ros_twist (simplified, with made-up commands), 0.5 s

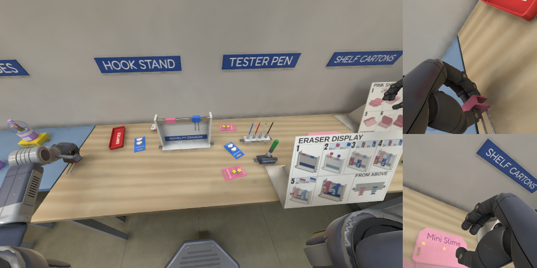R 452 -681 353, 18 -5 -98, 94 -28 19, 27, tips 16 26 124, 23 67 126, 7 67 125, -10 40 66, -21 39 59. L 538 589 42, 7 35 -94, -99 -6 -10, 11, tips 15 -34 124, 25 -59 125, 6 -60 125, -9 -40 60, -21 -39 54. Base. Camera 114 -7 595, 70 -6 -71, -8 -100 0

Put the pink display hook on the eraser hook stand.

right_twist: {linear: {x: 0.000, y: 0.000, z: 0.000}, angular: {x: 0.00, y: 0.00, z: 0.00}}
right_gripper: {position: 0.026}
right_thumb: {thumb_x: 0.000, thumb_y: 0.000, thumb_z: 0.000}
right_index: {index_x: 0.000, index_y: 0.000, index_z: 0.000}
right_middle: {middle_x: 0.000, middle_y: 0.000, middle_z: 0.000}
right_ring: {ring_x: 0.000, ring_y: 0.000, ring_z: 0.000}
right_little: {little_x: 0.000, little_y: 0.000, little_z: 0.000}
left_twist: {linear: {x: -0.009, y: -0.171, z: 0.095}, angular: {x: -0.02, y: 0.00, z: -0.02}}
left_gripper: {position: 0.000}
left_thumb: {thumb_x: 0.000, thumb_y: 0.000, thumb_z: 0.000}
left_index: {index_x: 0.000, index_y: 0.000, index_z: 0.000}
left_middle: {middle_x: 0.000, middle_y: 0.000, middle_z: 0.000}
left_ring: {ring_x: -0.001, ring_y: -0.002, ring_z: -0.005}
left_little: {little_x: -0.001, little_y: -0.002, little_z: -0.002}
cmd_vel: {linear: {x: 0.000, y: 0.000}, angular: {z: 0.000}}
